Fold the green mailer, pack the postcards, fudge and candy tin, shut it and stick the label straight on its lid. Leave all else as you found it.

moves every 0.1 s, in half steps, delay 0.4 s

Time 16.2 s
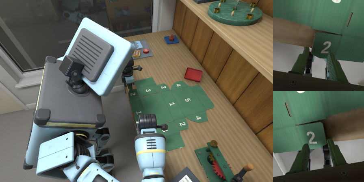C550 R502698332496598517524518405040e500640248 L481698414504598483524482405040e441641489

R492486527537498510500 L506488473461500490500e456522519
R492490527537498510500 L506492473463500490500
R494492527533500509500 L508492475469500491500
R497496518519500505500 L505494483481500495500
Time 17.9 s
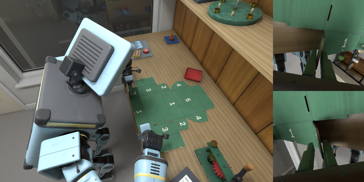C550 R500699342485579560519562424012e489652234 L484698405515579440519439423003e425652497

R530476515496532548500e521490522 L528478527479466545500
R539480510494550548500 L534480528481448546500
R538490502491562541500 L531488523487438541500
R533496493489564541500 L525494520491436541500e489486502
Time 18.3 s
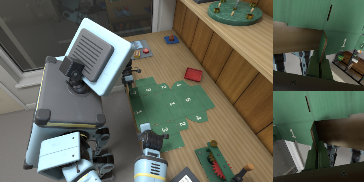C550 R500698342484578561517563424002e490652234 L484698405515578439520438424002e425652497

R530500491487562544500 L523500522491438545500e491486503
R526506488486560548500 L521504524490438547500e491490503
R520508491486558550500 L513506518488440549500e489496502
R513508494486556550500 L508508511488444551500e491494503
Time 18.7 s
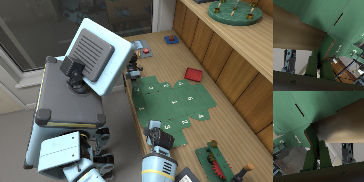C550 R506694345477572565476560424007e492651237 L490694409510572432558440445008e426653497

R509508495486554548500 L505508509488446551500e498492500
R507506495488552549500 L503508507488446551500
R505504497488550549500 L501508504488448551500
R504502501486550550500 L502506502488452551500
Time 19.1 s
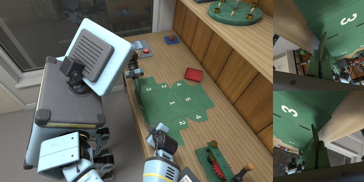C550 R511694344479569570430539440003e491650236 L494693412515569429590460480003e424652497

R506500503484548550500 L502504500490452551500
R505500505484548550500e505482505 L504502499488452551500
R505498505486548550500 L506502499486454552500
R507498507486546552500 L508504499486456552500
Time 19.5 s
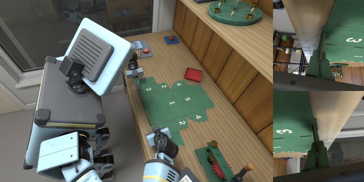C550 R513695343481566573404505471002e490650234 L495694413519566427598495521002e422651498

R511502508487542555500e516486517 L510506500487458557500e521488493
R517506509483538558500 L514508500488462561500e530486491
R521510509480534562500 L518512501490466565500e545490483
R523512510478532561500 L522514502490468565500e550496480
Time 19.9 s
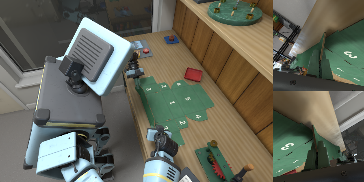C550 R514695344483568571405468507002e491647236 L496694413519568429580531551002e424648497

R521512509479530553500 L522512502491470557500
R513510506486520534500 L514510502494480538500
R504506501496508510500 L504506503498492510500
R493504495509494481500 L492504501501506480500
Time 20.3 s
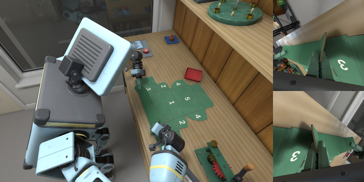C550 R516695346471569566431437536002e496643243 L499694413507569428544562565003e431645494

R485502492519484458500 L484502499503516456500
R482500489522480449500 L478500500505520444500
R480500489521476445500 L476500500509524441500
R482502489517470444500e471504467 L478502500513530443500e455502517
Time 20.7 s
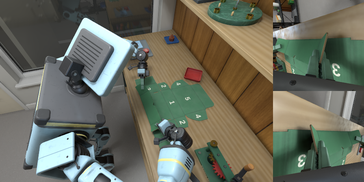C550 R519695347463568563451428549003e500643248 L502695413497568426519572566003e437645492

R483502489515464446500 L479504503515536446500e468502509
R489504490510458449500 L485506504516542450500
R493506493508454451500 L489508504517546454500
R495506493506452450500 L491508505519546454500
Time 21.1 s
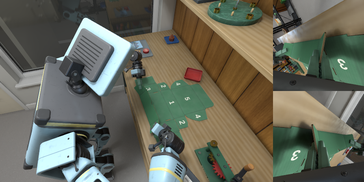C550 R516694345478567571424443530002e494646239 L499694412514566427553557562002e427648496

R497504495506452452500 L495508503519548456500
R500502498502448460500 L500506502518552464500
R504502503499444467500 L506504501519558471500
R507500505497442471500 L510502500518560475500e558492481
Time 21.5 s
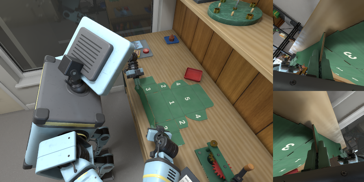C550 R513695344483565574404473501002e490647235 L495694413520565427585527546003e422650497

R509500508494440473500e543490549 L511502498518560479500
R509500509492440476500 L511502496519560483500
R508500511489440480500 L511502494520562487500
R508500513486440484500 L513502492521564493500
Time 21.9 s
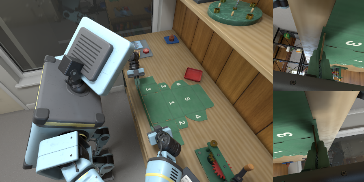C550 R513695343475568569407503463002e492650237 L495694413511568427599497512002e425652496

R510502516484438485500 L516504490521562495500
R510502516484438485500e544478594 L516504488521562495500
R509504518484440485500e536476593 L516504488521562495500
R507504517484440483500e528476590 L514506486523562494500e572474432
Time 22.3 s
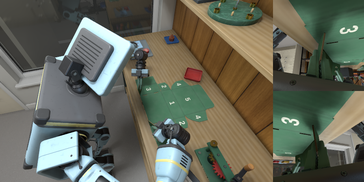C550 R515695345458575552435515426002e502648249 L497694413489575435593485466002e439650491

R505506517485440481500 L513508484524562492500
R505508519485440481500 L513510484522560491500
R505510519487440480500 L513510484520560489500
R503512519491438478500 L513512482518562487500
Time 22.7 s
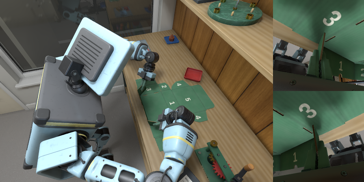C550 R516694348447582522477511403002e511645268 L500693411464582455566489426002e456648479

R503512517495446481500 L511512482516556486500
R502512511498468488500 L510512489508532489500
hold
R504510501
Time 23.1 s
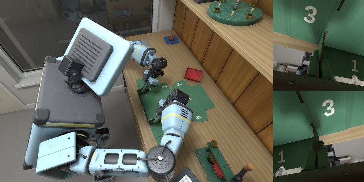C550 R516693352453588489523501403002e514641287 L502692407454588487526499404002e468643465

hold
R504510499506502499540 L506510499497498495540e495494507
R507508497506510501540e499500482 L506510501494490497540e494498511
R509500493508524501540e499496469 L505496507492478499540
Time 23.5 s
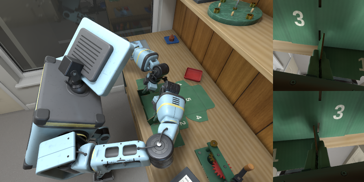C550 R516693354465590475547493412002e514640295 L503692405457590505501506400002e473641458

R518468489512544504537e497490453 L509466520490458500530
R527448482513558510500e495492441 L515448531485442504500
R537450473509564520500e493498440 L520450542482436513500
R535464469508564526500e491506440 L517464545481436517500
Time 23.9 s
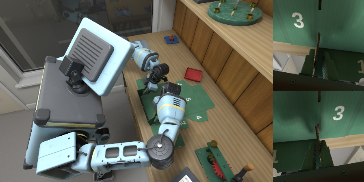C550 R517694354463590477544495410017e514640293 L504694405457590502505505400025e472641458

R520476463513564518500 L500478540482436509500
R499484457515566506500 L480484535484434499500
R485490455516568501500 L464488533487432492500
R479494456514568498500 L461492530489430490500e381504584
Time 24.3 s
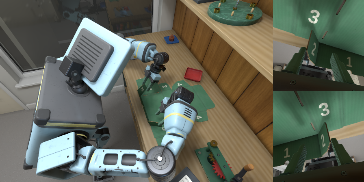C550 R522686350452588500506503400054e513638282 L506685411457587477542496409055e466640468

R473500463511568496500 L458498522491432491500e379502570
R469504469509570497500 L457506513495432495500e384506554
R464512472506568503500 L456514507496432501500e396510540
R463526476500566512500 L457524503494434509500e410512528
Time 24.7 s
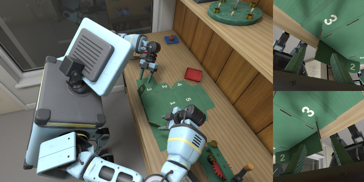C550 R524682341453582533458513410054e507641259 L503681419475582449580488441055e449643484

R462546484496560526500 L458544497492440525500e439514517
R467554491495550534500 L465554492489450533500e464516508
R483536495496528524500 L483536493493472521500
R494510499 L496512499
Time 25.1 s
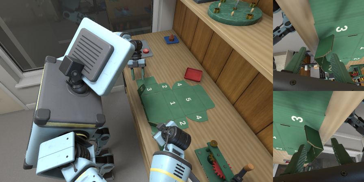C550 R517683334479580556419518444054e491643236 L494682423508580441598482489055e424644496

L500500500500500502500
R500500500
L500500500
hold
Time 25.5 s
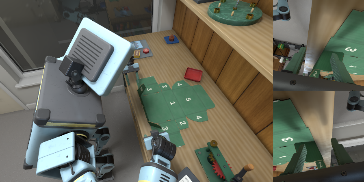C550 R510692332485578560403500475054e484646230 L487691422516579440597499524055e415647499

hold
R504504513504502490500 L511504494500502490500
R510510528511502480500 L527510486500502476500
R506510537514502476500 L528512476500502472500
R498506540511502480500 L521508469500502478500
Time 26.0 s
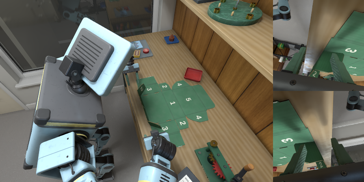C550 R510692332485578560403500475054e484646230 L487691422515579440597500524055e415647499

R498502540510500489500e518492515 L520504467496502485500
R506500541509498497500e523494520 L525500468493502493500
R508498542508498499500e526500524 L526498464492502497500
R501500543510498502500e526502526 L524500461490502496500
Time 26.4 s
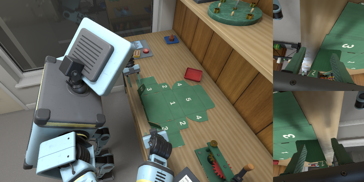C550 R512693337495576565404513477054e485647230 L491693419525576440596487523055e416648499

R499502542510498502500 L518500460490502496500
R498500540510498502500 L516500462490502498500e532500489
R496498540510498502500 L514500464490502498500
R496500538510498504500 L514500464492502499500
